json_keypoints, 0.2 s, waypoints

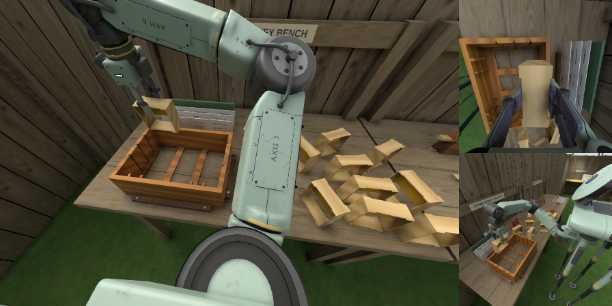R 617 306 263, 17 -1 -99, 98 -5 17, 39. Base. Head 8 49. Camera 234 11 519, 65 9 -75, 14 -99 0
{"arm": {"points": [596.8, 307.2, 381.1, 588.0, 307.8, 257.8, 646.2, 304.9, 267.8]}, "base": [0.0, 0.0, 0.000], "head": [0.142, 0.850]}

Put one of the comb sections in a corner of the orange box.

{"arm": {"points": [607.0, 340.0, 374.5, 603.0, 340.7, 251.4, 657.8, 340.4, 262.3]}}
